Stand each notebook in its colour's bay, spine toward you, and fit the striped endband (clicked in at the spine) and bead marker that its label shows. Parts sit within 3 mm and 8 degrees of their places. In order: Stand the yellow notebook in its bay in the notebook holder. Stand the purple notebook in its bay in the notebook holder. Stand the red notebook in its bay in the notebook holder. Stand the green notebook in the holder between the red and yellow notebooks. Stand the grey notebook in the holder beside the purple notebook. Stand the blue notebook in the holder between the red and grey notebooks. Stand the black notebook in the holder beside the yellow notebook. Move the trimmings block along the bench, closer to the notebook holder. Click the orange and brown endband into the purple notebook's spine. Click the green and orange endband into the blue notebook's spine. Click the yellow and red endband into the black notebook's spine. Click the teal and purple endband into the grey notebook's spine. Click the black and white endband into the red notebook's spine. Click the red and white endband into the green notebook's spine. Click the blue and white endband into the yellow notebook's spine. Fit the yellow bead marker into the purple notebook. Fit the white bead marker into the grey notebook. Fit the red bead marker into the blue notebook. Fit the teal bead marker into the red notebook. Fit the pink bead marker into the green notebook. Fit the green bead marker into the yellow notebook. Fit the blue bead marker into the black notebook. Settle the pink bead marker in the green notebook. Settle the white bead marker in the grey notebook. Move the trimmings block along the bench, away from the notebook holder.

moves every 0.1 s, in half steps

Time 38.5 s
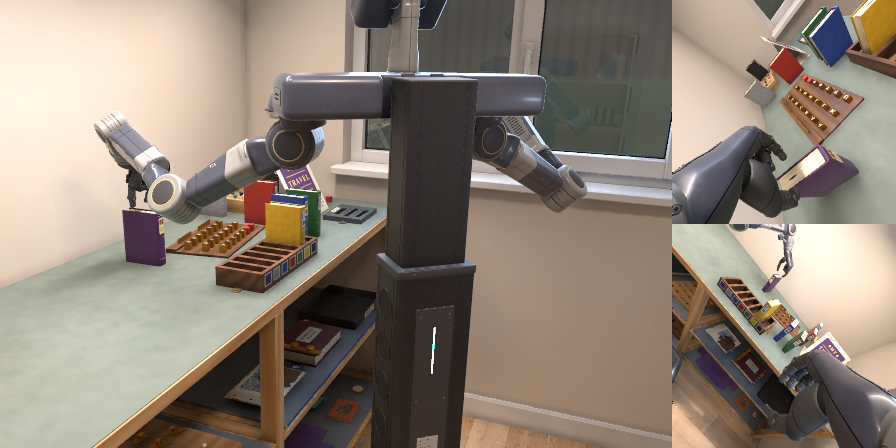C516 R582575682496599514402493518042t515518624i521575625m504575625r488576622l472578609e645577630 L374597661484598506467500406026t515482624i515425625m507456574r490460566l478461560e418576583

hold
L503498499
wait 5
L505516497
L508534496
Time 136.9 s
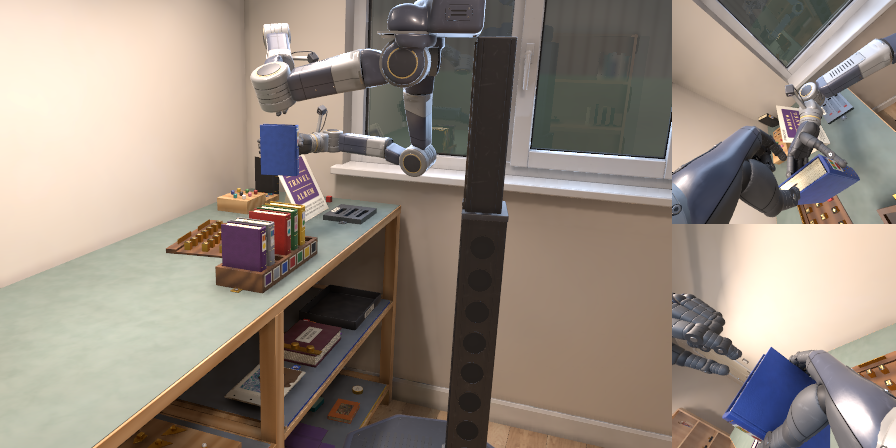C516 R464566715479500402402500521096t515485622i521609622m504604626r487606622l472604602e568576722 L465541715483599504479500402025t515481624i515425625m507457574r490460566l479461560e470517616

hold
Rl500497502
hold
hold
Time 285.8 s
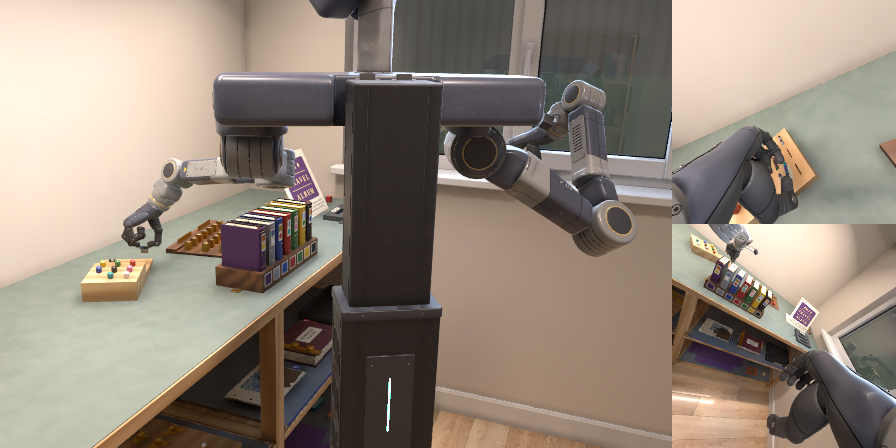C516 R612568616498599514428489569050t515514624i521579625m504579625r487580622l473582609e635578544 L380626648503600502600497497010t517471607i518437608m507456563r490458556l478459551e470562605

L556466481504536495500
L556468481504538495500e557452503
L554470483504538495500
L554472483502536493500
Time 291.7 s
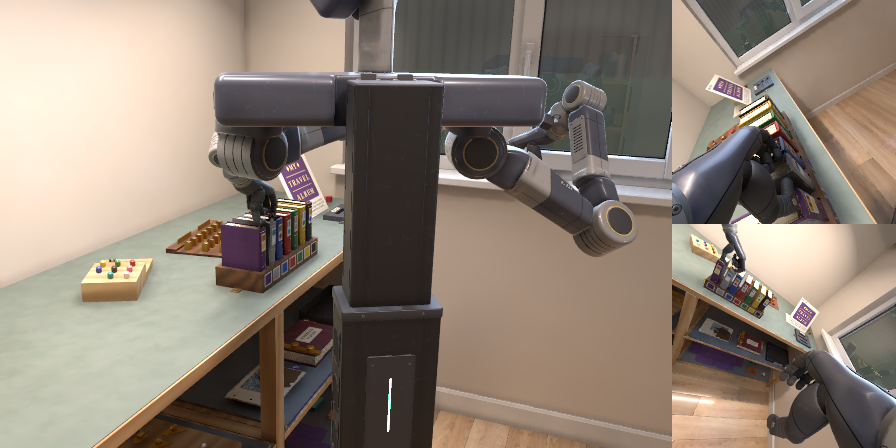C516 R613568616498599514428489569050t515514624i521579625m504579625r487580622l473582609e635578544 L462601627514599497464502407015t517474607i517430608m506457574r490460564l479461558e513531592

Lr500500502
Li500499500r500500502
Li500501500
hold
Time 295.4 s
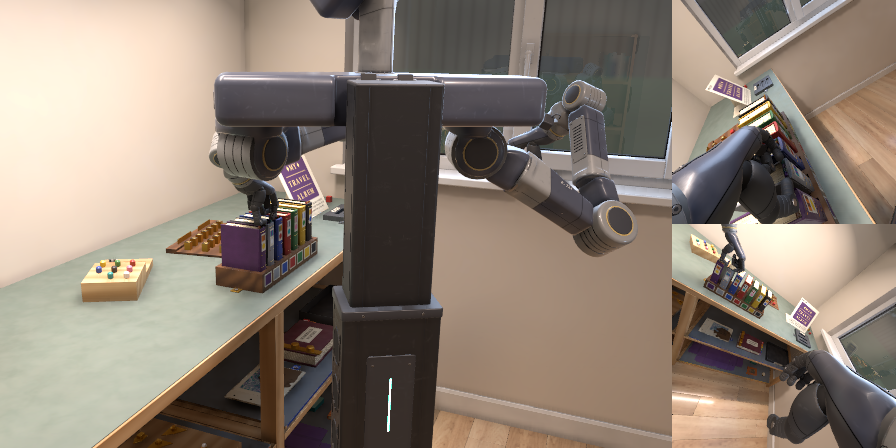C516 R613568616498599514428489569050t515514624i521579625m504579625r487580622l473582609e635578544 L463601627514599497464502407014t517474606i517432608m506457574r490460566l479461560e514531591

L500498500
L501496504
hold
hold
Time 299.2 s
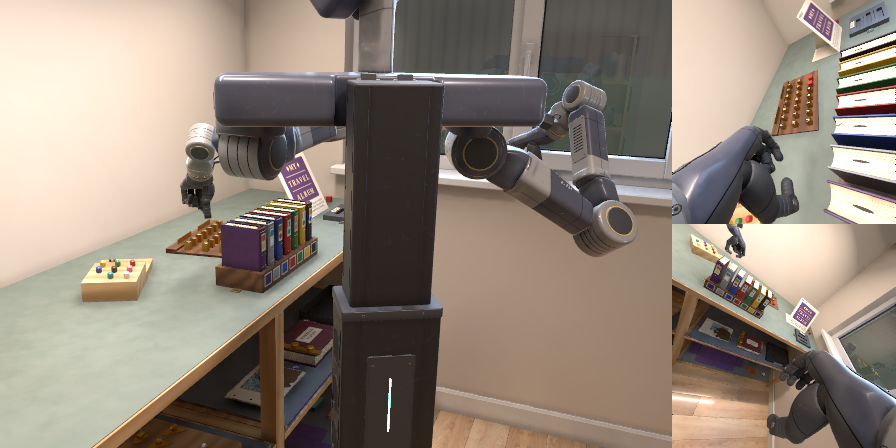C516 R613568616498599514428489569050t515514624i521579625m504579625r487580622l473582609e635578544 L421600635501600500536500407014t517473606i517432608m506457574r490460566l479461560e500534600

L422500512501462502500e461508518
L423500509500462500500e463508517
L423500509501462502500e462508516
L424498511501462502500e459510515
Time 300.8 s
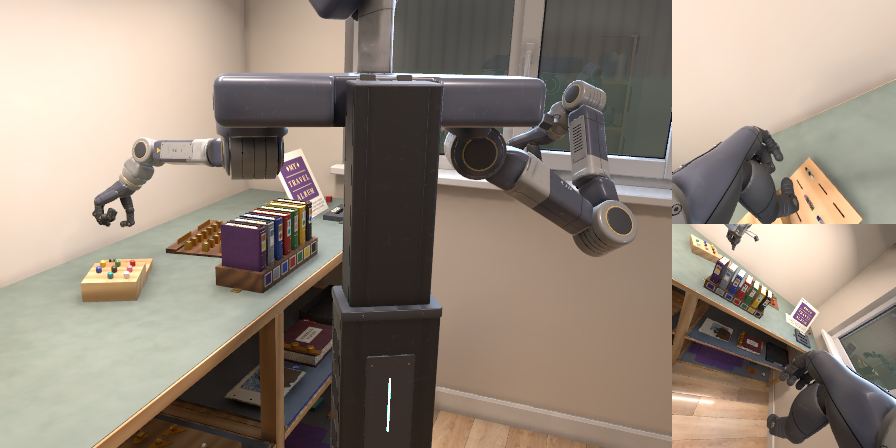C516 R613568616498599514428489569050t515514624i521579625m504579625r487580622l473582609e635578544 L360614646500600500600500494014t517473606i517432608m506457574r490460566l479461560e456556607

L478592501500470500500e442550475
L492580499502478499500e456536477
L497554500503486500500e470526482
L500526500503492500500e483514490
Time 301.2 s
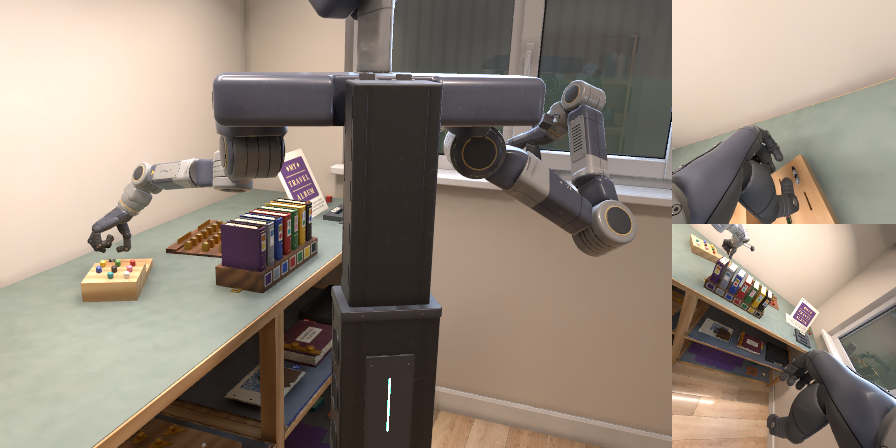C516 R612568616498599514428489569050t515514624i521579625m504579625r487580622l473582609e635578544 L357631646500600500599500511014t517473606i517432608m506457574r490460566l479461560e446565602

L502508499e493504498
hold
hold
hold
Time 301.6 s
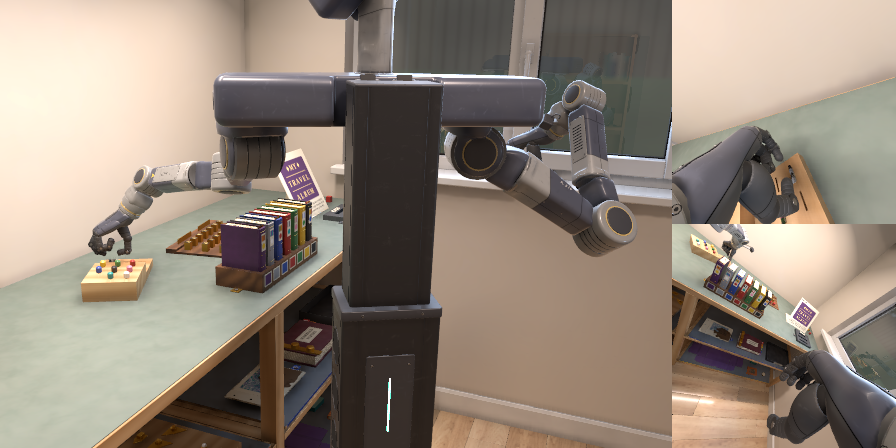C516 R613568616498599514428489569050t515514624i521579625m504579625r487580622l473582609e635578544 L358632646500600500599500513014t517473606i517432608m506457574r490460566l479461560e446565602

hold
L500498497
L502498496
hold
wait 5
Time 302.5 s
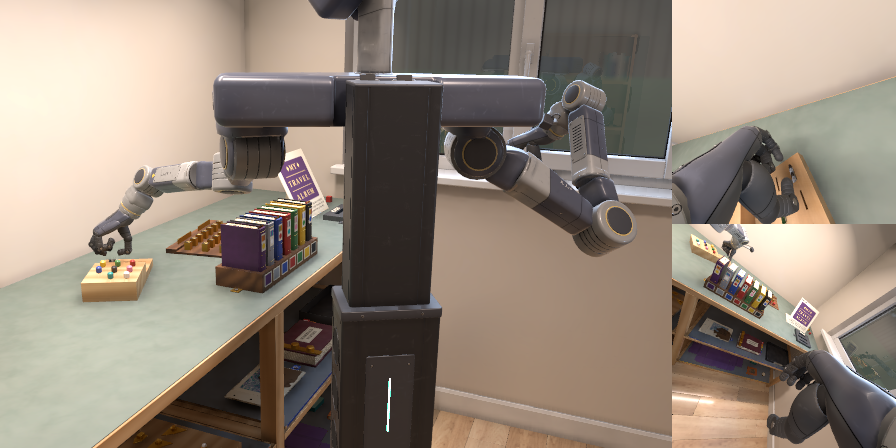C516 R613568616498599514428489569050t515514624i521579625m504579625r487580622l473582609e635578544 L358632646500600500599500513014t517473606i517432608m506457574r490460566l479461560e446565602

L499506498
L500516500
L500518497
L500514497
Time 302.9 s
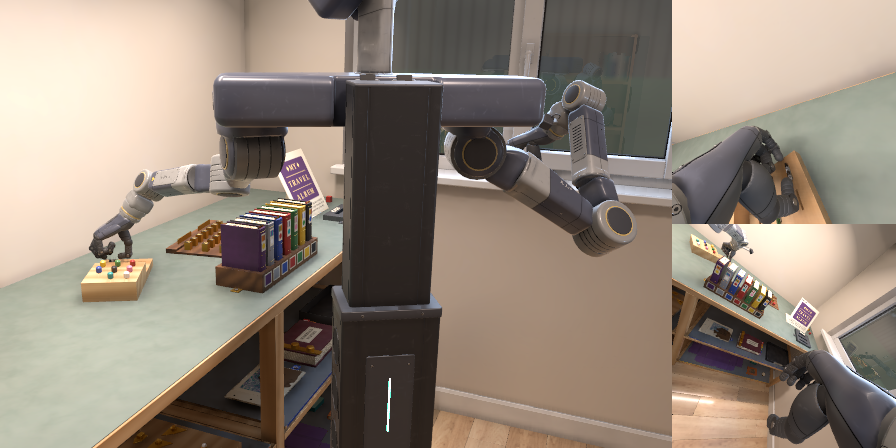C516 R612568616498599514428489569050t515514624i521579625m504579625r487580622l473582609e635578544 L358635646500600500599500513014t517473606i517432608m506457574r490460566l479461560e445566601

L500508497
L500504497
hold
L499500498
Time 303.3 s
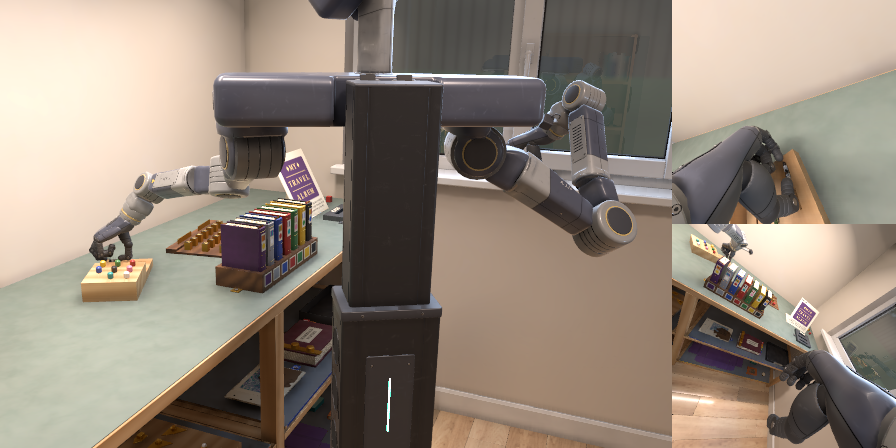C516 R613568616498599514428489569050t515514624i521579625m504579625r487580622l473582609e635578544 L358636646500600500599500513014t517473606i517432608m506457574r490460566l479461560e445567601

Lt500497500i500504500
Lt500496500i500505500
hold
Lt500502500i501505500
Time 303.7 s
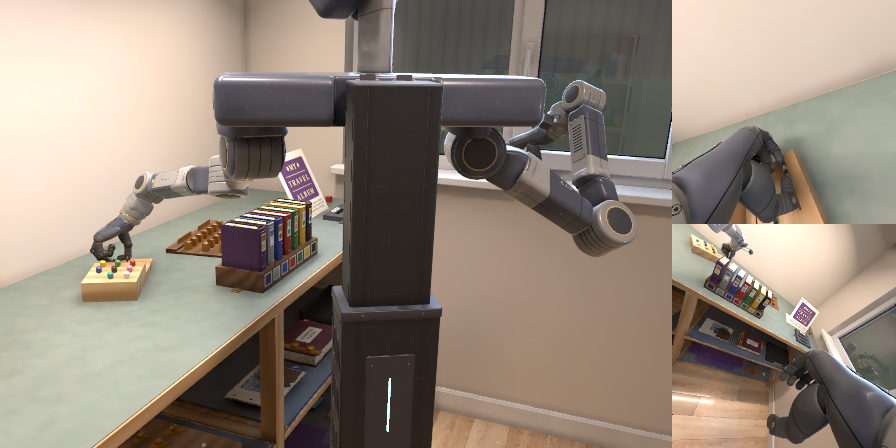C516 R613568616498599514428489569050t515514624i521579625m504579625r487580622l473582609e635578544 L358636646500600500599500513010t517471607i517436608m506457574r490460566l479461560e444567600

Lt500500499i500502499
Lt501497498i501504498m500500498r500500498l500500498
Lt501493497i501504497m500500497r500500497
Lm500500497l501500497
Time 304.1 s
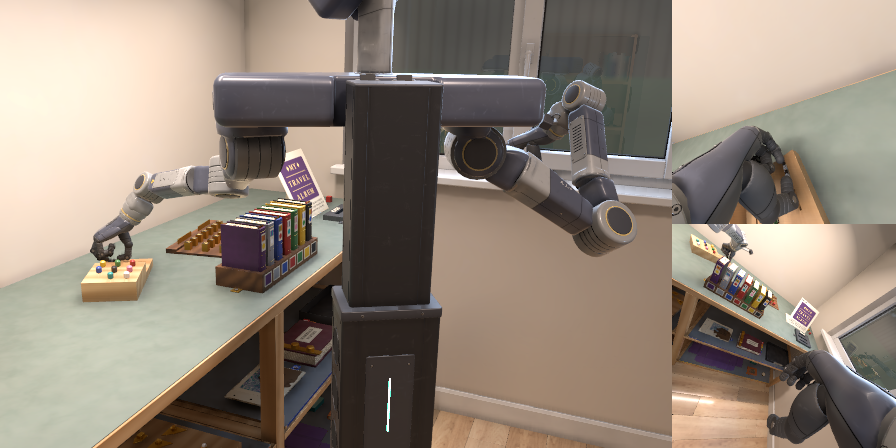C516 R613568616498599514428489569050t515514624i521579625m504579625r487580622l473582609e635578544 L358636646500600500599500513009t518471606i518436608m506457572r490460564l478461558e444567600

Lt500495498m500500497r500500497
Lm500500497r500500497l501499498
Lm500500497l501500498
Li501506497m500500497r500500497l500500498
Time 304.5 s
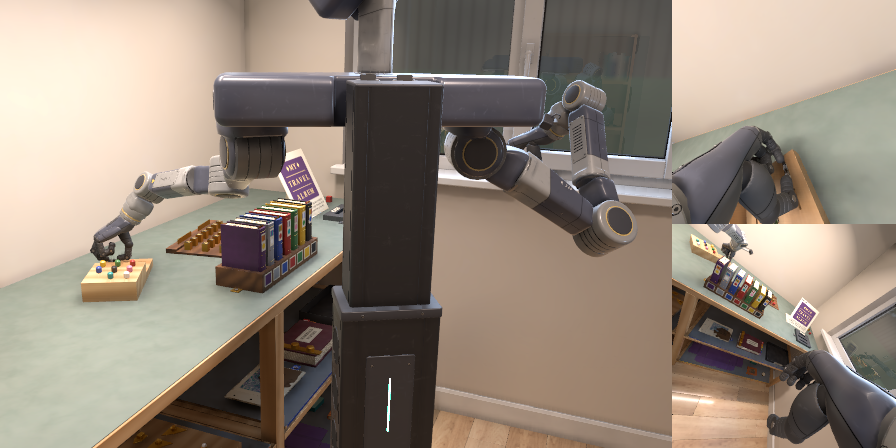C516 R613568616498599514428489569050t515514624i521579625m504579625r487580622l473582609e635578544 L358636646500600500599500513009t518470606i518436608m506457568r490460560l479460555e444567600

hold
Lm500500497r500499497l500500498
L499498498
L499494498m501500497r500499498l500499498
L500492497
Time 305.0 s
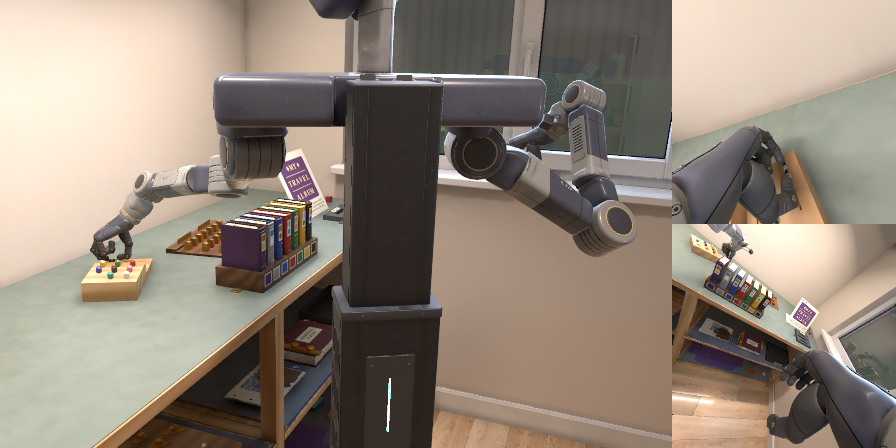C516 R613568616498599514428489569050t515514624i521579625m504579625r487580622l473582609e635578544 L358635646500600500599500513009t518471606i518436608m506457564r490459557l479460553e444567601

L500490497t500496498m500499498r499499498l500499498
L500490497
L500484497500502500500
L503468498502508499500
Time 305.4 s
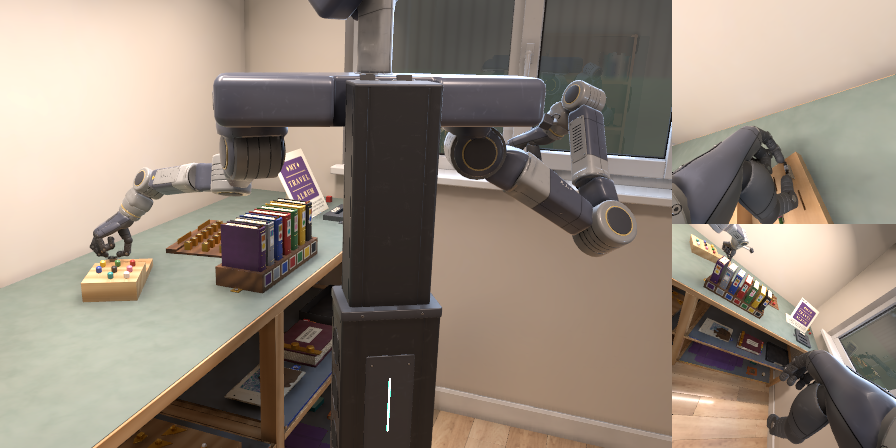C516 R612568616498599514428489569050t515514624i521579625m504579625r487580622l473582609e635578544 L358632646500600500599500511009t518471606i518436607m506456563r490458556l478459551e446566601

L510452497502518496500t500494498i501507498m500499500r500499500l500499500
L536452498502528496500e559468524
L562462500504532495500e579462524
L574468500504536495500e583460519
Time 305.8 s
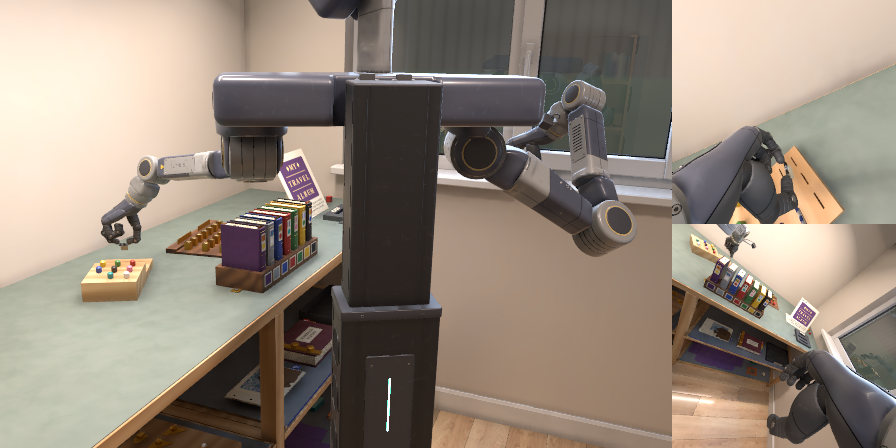C516 R612568616498599514428489569050t515514624i521579625m504579625r487580622l473582609e635578544 L367623647504600503599496490010t518471607i518437608m506455563r490457556l478458551e458559606

L575470497504536495500e574458513
L575472497502536493500
L573472498502538493500
L572470500505538494500
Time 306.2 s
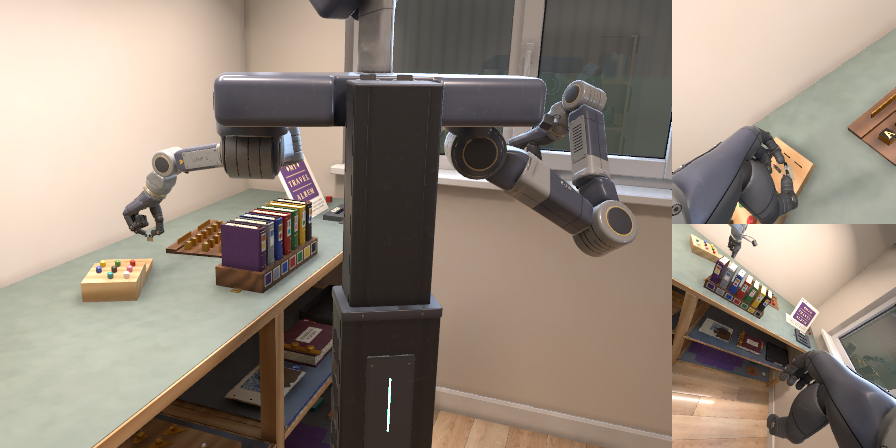C516 R613568616498599514428489569050t515514624i521579625m504579625r487580622l473582609e635578544 L384617647509600504593493463010t518471607i518437608m506455563r490457556l478458551e473550608

L572470500504536492500e543454498
L572470500502536493500e539454496
L573470499502538493500e535458494
L573470499504538495500e534466492
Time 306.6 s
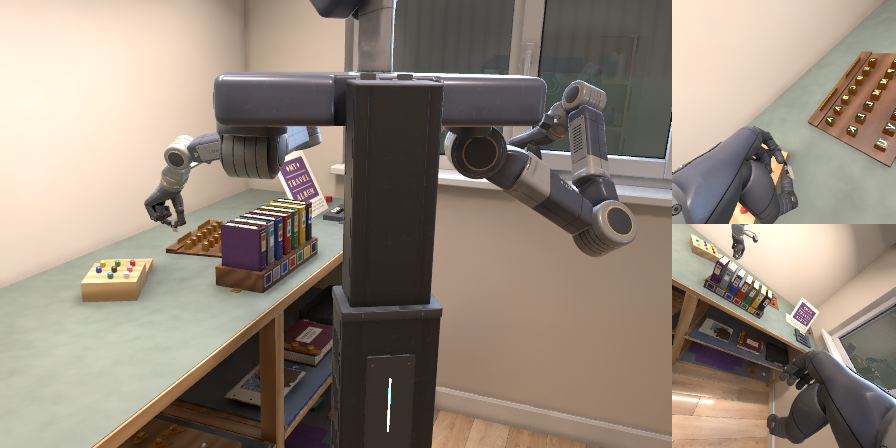C516 R613568616498599514428489569050t515514624i521579625m504579625r487580622l473582609e635578544 L401610647514599504578491439010t518471607i518437608m506455563r490457556l478458551e483540607

L573470501505536494500e535466490
L573470501504536492500e532468489
L574470500504536492500e531470488
L574468500504536492500e528468487
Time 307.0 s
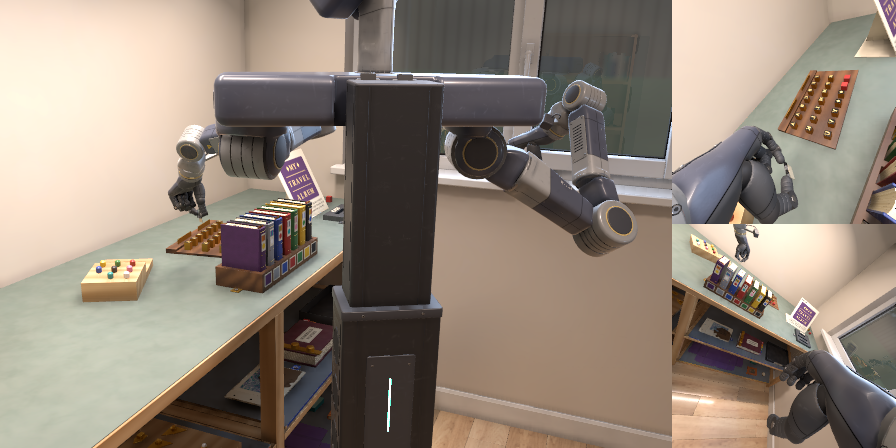C516 R613568616498599514428489569050t515514624i521579625m504579625r487580622l473582609e635578544 L418603648520598503559491419010t518471607i518437608m506455563r490457556l478458551e491533604

L574472500502536493500e527470486
L573470501504538495500
L572470500505538494500
L570470501504536492500
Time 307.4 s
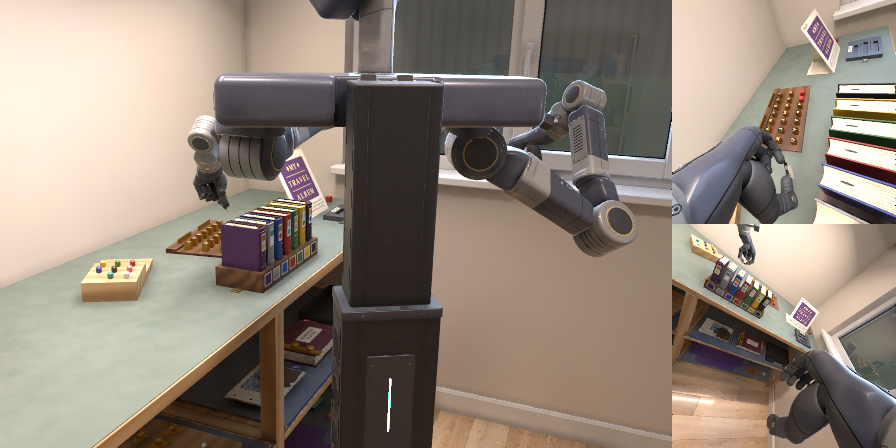C516 R613568616498599514428489569050t515514624i521579625m504579625r487580622l473582609e635578544 L434597649524597500533492406010t518471607i518437608m506455563r490457556l478458551e497527601

L571472502504536492500e517470485
L573470501504536492500
L572470500504536492500
L572470500505536494500
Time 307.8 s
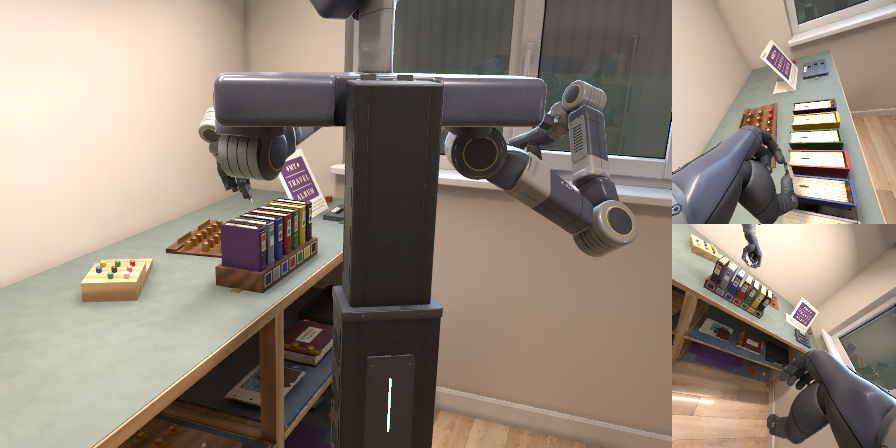C516 R613568616498599514428489569050t515514624i521579625m504579625r487580622l473582609e635578544 L451590649528596496506494400010t518471607i518437608m506455563r490457556l478458551e502521597

L571472502505536494500
L568478502502536493500e519508491
L563490501504536492500e515516497
L550516501504534492500e501516504
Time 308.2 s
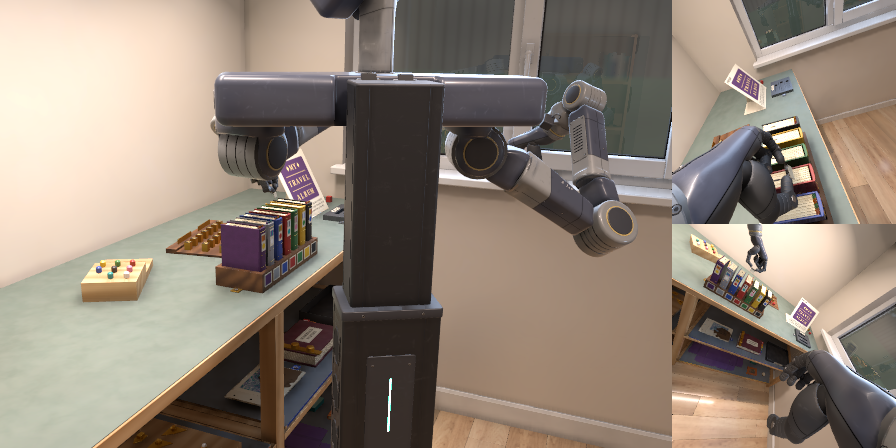C516 R613568616498599514428489569050t515514624i521579625m504579625r487580622l473582609e635578544 L466587650531595491478497402010t518471607i518437608m506455563r490457556l478458551e506522595

L538538502505532494500
L520546500504526495500
L506542498502516496500
L499524496
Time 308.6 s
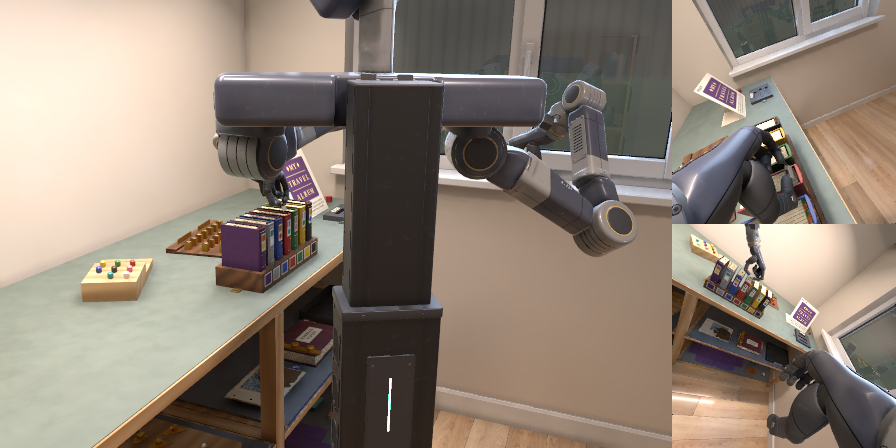C516 R613568616498599514428489569050t515514624i521579625m504579625r487580622l473582609e635578544 L470596650532594487463500407010t518471607i518437608m506455563r490457556l478458551e504527597

L498506497502502499500
hold
L498500497500500500500
hold
hold
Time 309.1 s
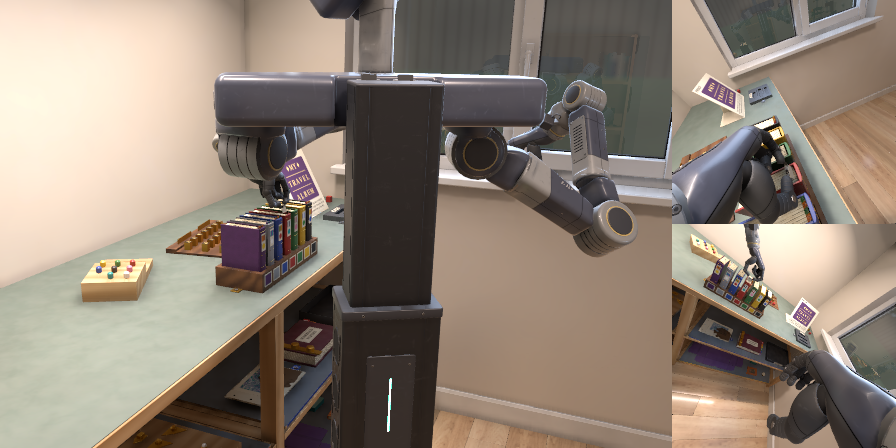C516 R613568616498599514428489569050t515514624i521579625m504579625r487580622l473582609e635578544 L470597650532594487462500407010t518471607i518437608m506455563r490457556l478458551e503528598

hold
L496498498
hold
hold
L499500498
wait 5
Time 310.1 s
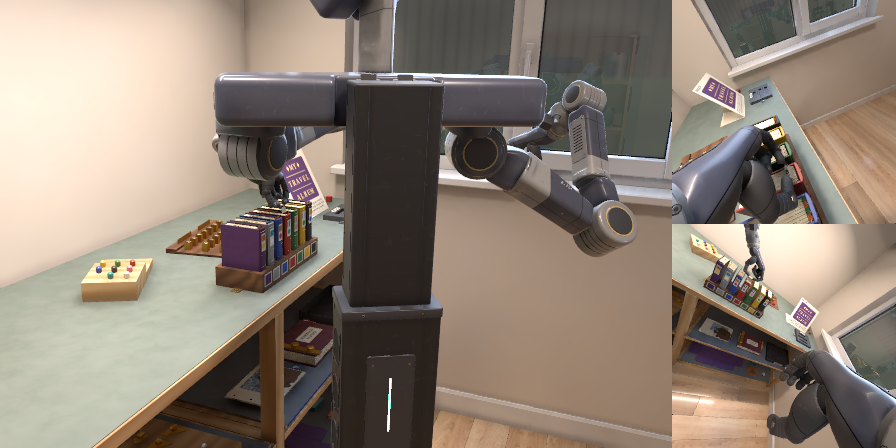C516 R613568616498599514428489569050t515514624i521579625m504579625r487580622l473582609e635578544 L470597650532594487462500407010t518471607i518437608m506455563r490457556l478458551e503528598

L499506496500498500500
L501514494500496503500
L506512495501496502500
L510504493
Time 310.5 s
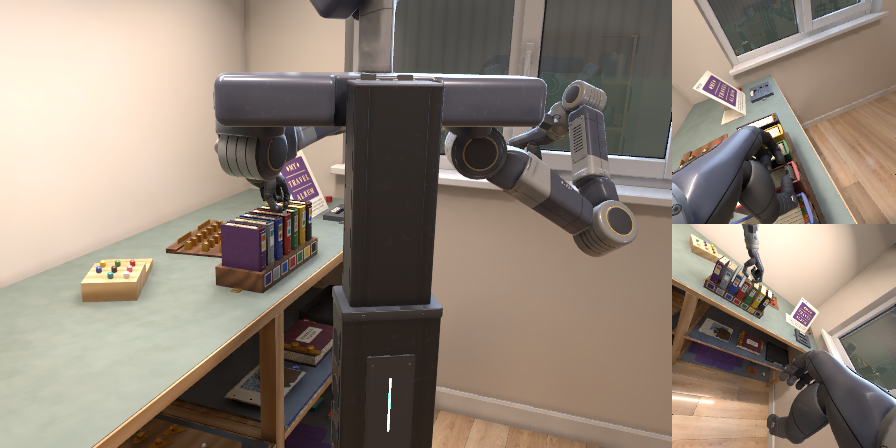C516 R613568616498599514428489569050t515514624i521579625m504579625r487580622l473582609e635578544 L471599650531594488464500407010t518471607i518437608m506455563r490457556l478458551e505529597

L507504492500500500500
L502506496500500503500
L500508497505500514500e524502485
L502506496512500526500e545504470
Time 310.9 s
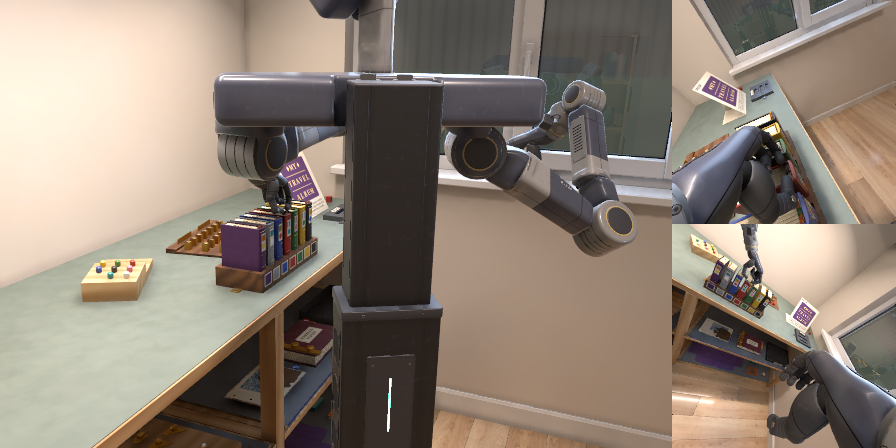C516 R613568616498599513428489569050t515514624i521579625m504579625r487580622l473582609e635578544 L472601649524597491465500407010t517471607i518437608m506455563r490457556l478458551e508529595

L504504495512500526500t501493497i501507497
L504504495507500520500t501495498i501505498
L500502497504500509500t500498499i500502499
L499500498502500503500t500501500i500499500
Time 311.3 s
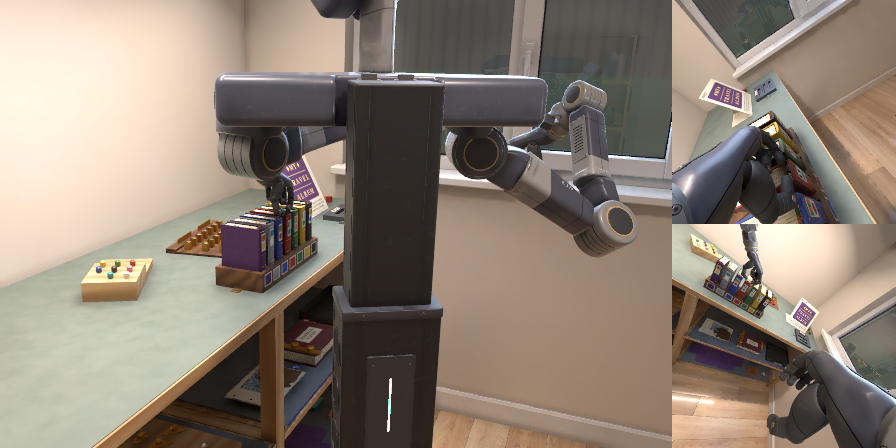C516 R613568616498599514428489569050t515514624i521579625m504579625r487580622l473582609e635578544 L472601649512599496465500406010t518471607i518437608m506455563r490457556l478458551e515531590

Lt500503500i500498500
Lt500504500i500496500
L498500497
Lt500501500m500501505r500500503l501502502
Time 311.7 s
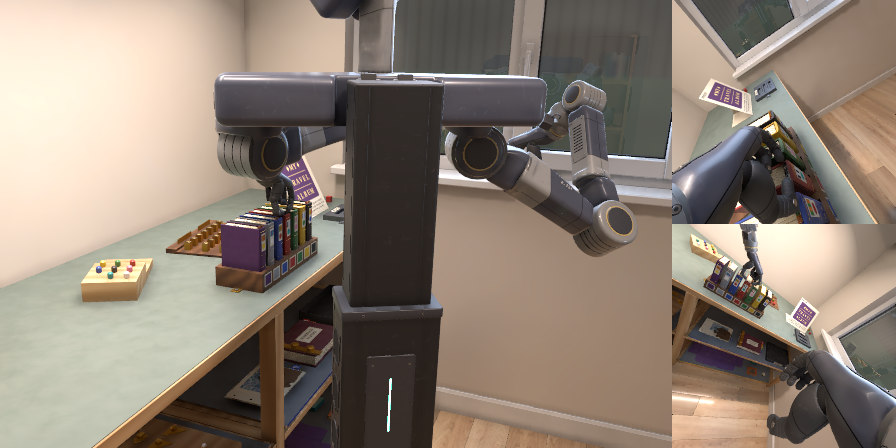C516 R613568616498599514428489569050t515514624i521579625m504579625r487580622l473582609e635578544 L472602649512599496465500406015t517474607i518433608m506455563r490457556l478458551e515531590

Lm500501506r500501504l500501503
Lm500500506r500502507l501502505
Lm500500506r500501504l500501503
Lm500501505r500499504l500500502
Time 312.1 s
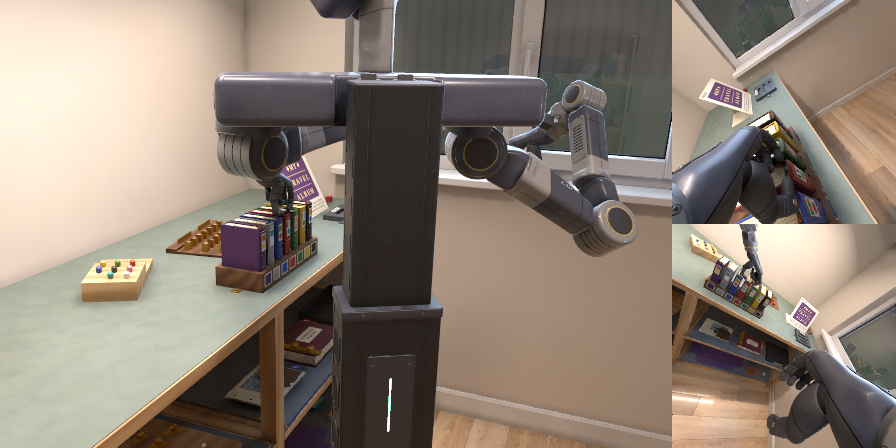C516 R613568616498599514428489569050t515514624i521579625m504579625r487580622l473582609e635578544 L472602649512599496465500406015t518474607i518433608m506456571r490459562l478460556e515531590

Lm500501504r500500502l500500502
Lr500500502
L499498498501502502500m500500501
L499494498505504514500r500500501l501500502
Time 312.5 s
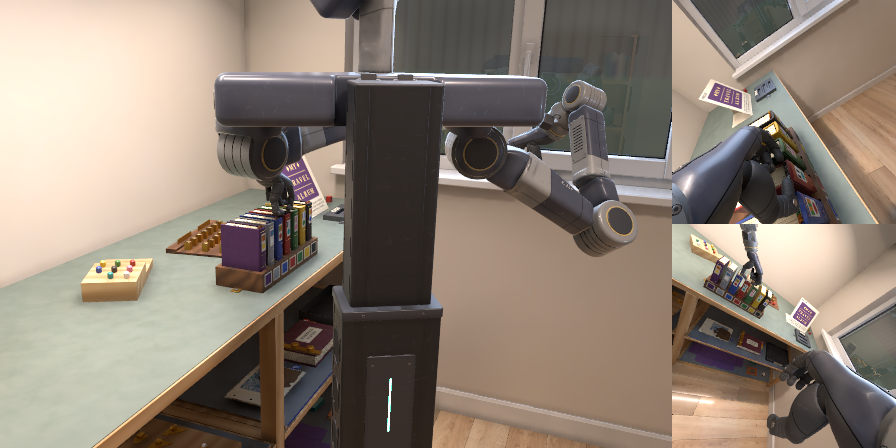C516 R613568616498599514428489569050t515514624i521579625m504579625r487580622l473582609e635578544 L472601649510599496464500407014t518474607i518433608m506457574r490459564l478460558e515531590

L500492497509504523500r500501501e533506471
L499494496507502517500e523502478
Lr500501501l500501501
hold
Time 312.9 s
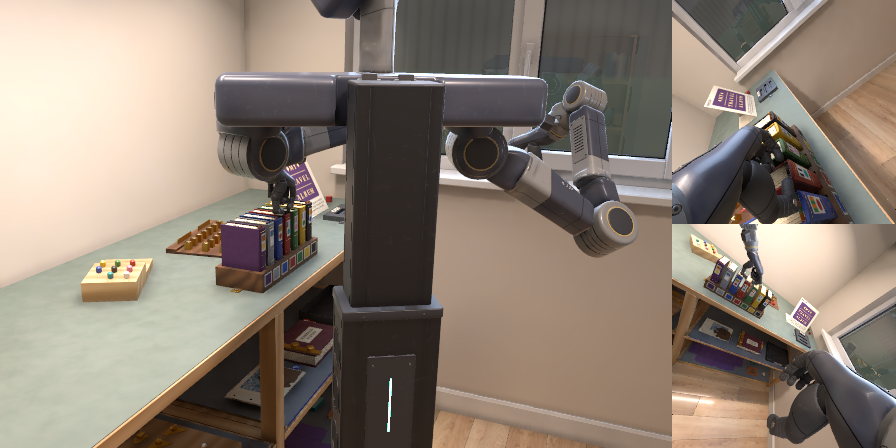C516 R613568616498599514428489569050t515514624i521579625m504579625r487580622l473582609e635578544 L472600649500600500463500407014t518474607i518433608m506457574r490460566l479461560e520532586

Lt500495500i500505500
hold
Li500505500
Lt500497500i501505500
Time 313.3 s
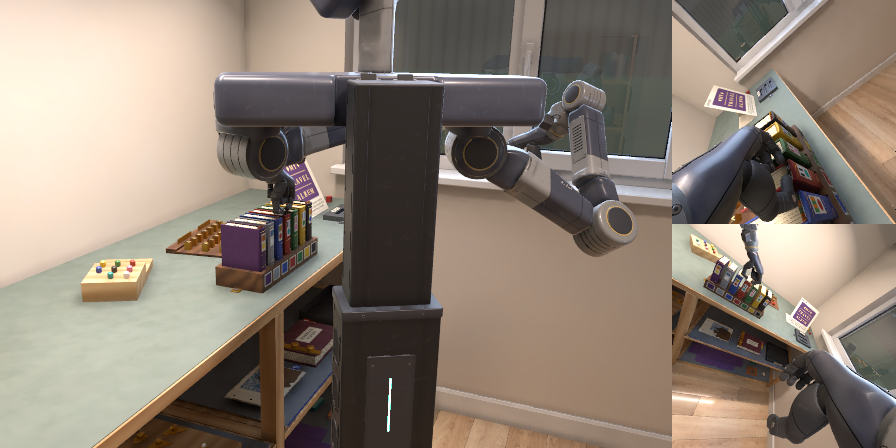C516 R613568616498599514428489569050t515514624i521579625m504579625r487580622l473582609e635578544 L471600649500600500463500407007t518470607i518438608m506457574r490460566l478461560e520532586

Li501505500
Lt500498500i501505500
Lt500497500i500506500
Li500505500
